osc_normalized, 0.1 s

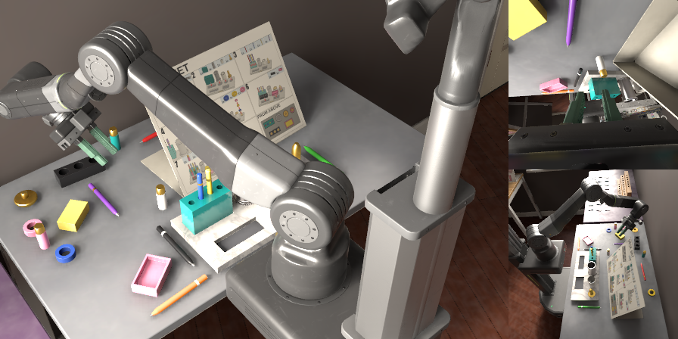R 586 147 957, -62 -35 -70, 37 -92 13, 28. Base. Camera -517 577 1926, 59 -45 -67, -62 -78 -2

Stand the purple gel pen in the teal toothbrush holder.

[0.118, 0.035, -0.106, 0.066, -0.070, -0.133, 0.49, 0.000, 0.000, 0.000]
